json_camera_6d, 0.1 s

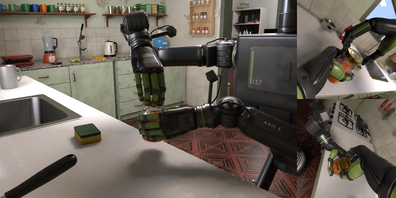R 15 -3 705, 3 96 29, 28 26 -92, 56, tips 15 9 124, 21 80 125, 4 80 126, -12 73 122, -27 76 109. L -2 50 733, -73 4 69, 67 -20 72, 50, tips 15 -9 124, 20 -73 125, 4 -74 125, -13 -79 121, -28 -81 109. Camera 333, -2 -97 -26
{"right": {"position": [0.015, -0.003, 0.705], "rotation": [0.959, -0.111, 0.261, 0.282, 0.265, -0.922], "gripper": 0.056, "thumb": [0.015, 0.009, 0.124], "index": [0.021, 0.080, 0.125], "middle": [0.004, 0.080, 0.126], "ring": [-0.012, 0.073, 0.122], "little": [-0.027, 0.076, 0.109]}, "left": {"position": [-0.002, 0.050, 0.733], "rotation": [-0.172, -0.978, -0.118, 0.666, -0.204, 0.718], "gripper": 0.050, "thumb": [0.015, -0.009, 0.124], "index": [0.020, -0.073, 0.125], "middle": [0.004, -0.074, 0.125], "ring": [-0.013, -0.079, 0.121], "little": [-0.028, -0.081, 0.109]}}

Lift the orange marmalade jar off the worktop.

{"right": {"position": [0.015, 0.002, 0.706], "rotation": [0.959, -0.111, 0.260, 0.281, 0.264, -0.923], "gripper": 0.041, "thumb": [0.015, 0.014, 0.124], "index": [0.020, 0.077, 0.126], "middle": [0.004, 0.078, 0.125], "ring": [-0.012, 0.073, 0.122], "little": [-0.027, 0.076, 0.109]}, "left": {"position": [-0.001, 0.049, 0.732], "rotation": [-0.174, -0.978, -0.117, 0.666, -0.204, 0.717], "gripper": 0.035, "thumb": [0.016, -0.043, 0.119], "index": [0.020, -0.051, 0.119], "middle": [0.004, -0.062, 0.121], "ring": [-0.012, -0.073, 0.120], "little": [-0.027, -0.079, 0.109]}}
